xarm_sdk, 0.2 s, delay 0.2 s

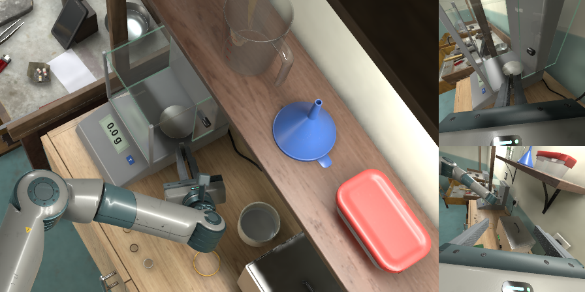R 604 -38 401, 45 81 -37, 89 -43 14, 128. L 713 563 145, 31 80 -51, 93 -36 1, 10. Camera 340 70 1720, 27 27 -92, 84 -53 9
right.set_servo_cartesian([604.5, -37.7, 400.5, 160.0, -66.5, 82.9])
right.set_gripper_position(850)
left.set_servo_cartesian([712.6, 563.1, 145.4, 179.4, -59.6, 69.6])
left.set_gripper_position(64)

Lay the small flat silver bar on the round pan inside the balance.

right.set_servo_cartesian([604.6, -37.9, 400.5, 159.9, -66.5, 83.0])
left.set_servo_cartesian([721.4, 586.0, 142.2, 179.4, -59.7, 69.6])
left.set_gripper_position(62)
